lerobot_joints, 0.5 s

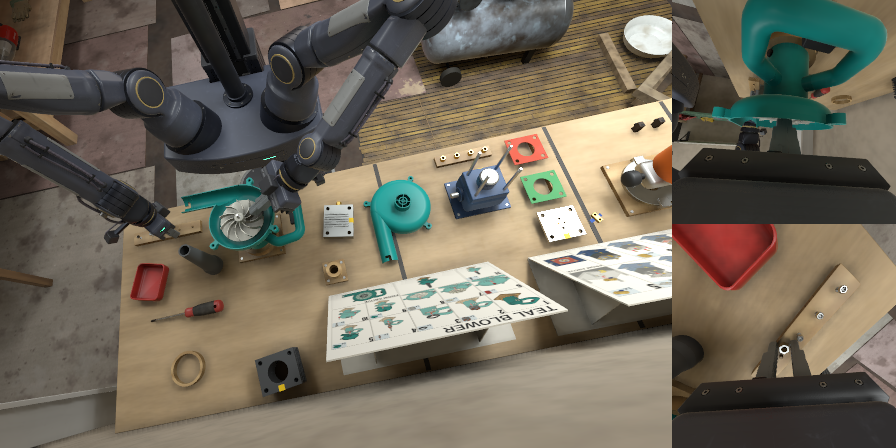R joints 26 33 12 132 -70 27 -81, 302 -252 28, 1 0 -100, -75 -67 0, 18. L joints 44 39 53 128 11 17 -92, 363 38 174, 14 -81 -57, 98 18 0, 0. Torso joints 526. Base. Camera 714 242 888, -36 -3 -93, 19 98 -10
{"right_j1.pos": 25.6, "right_j2.pos": 32.7, "right_j3.pos": 12.0, "right_j4.pos": 132.4, "right_j5.pos": -69.7, "right_j6.pos": 27.3, "right_j7.pos": -81.3, "right_grip.pos": 16, "left_j1.pos": 43.8, "left_j2.pos": 39.4, "left_j3.pos": 53.2, "left_j4.pos": 128.1, "left_j5.pos": 10.8, "left_j6.pos": 17.0, "left_j7.pos": -91.5, "left_grip.pos": 0, "t1.pos": 525.6, "forward.pos": 0.0, "left.pos": 0.0, "turn_left.pos": 0.0}

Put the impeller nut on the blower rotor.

{"right_j1.pos": 26.2, "right_j2.pos": 30.7, "right_j3.pos": 13.7, "right_j4.pos": 132.7, "right_j5.pos": -66.2, "right_j6.pos": 28.9, "right_j7.pos": -84.1, "right_grip.pos": 0, "left_j1.pos": 43.8, "left_j2.pos": 39.4, "left_j3.pos": 53.2, "left_j4.pos": 128.1, "left_j5.pos": 10.8, "left_j6.pos": 17.0, "left_j7.pos": -91.5, "left_grip.pos": 0, "t1.pos": 525.6, "forward.pos": 0.2, "left.pos": 0.2, "turn_left.pos": 0.0}
